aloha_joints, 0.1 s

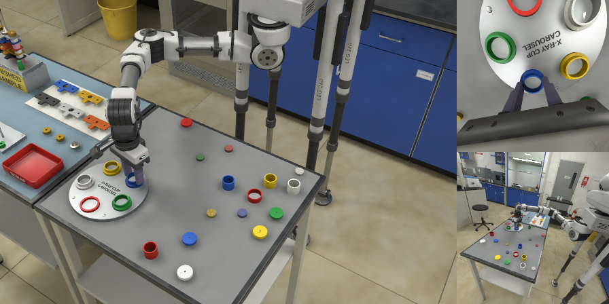R joints 60 93 -85 94 -87 95 -135, 769 -119 35, 0 0 -100, -18 -98 0, 39. Torso joints 523. Base. Camera 1393 579 972, -62 -39 -69, -53 85 0
[1.039, 1.625, -1.483, 1.634, -1.514, 1.652, -2.359, 0.35, 0.523, 0.000, 0.000, 0.000]

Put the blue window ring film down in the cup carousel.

[1.039, 1.624, -1.484, 1.635, -1.515, 1.651, -2.359, 0.49, 0.523, 0.000, 0.000, 0.000]
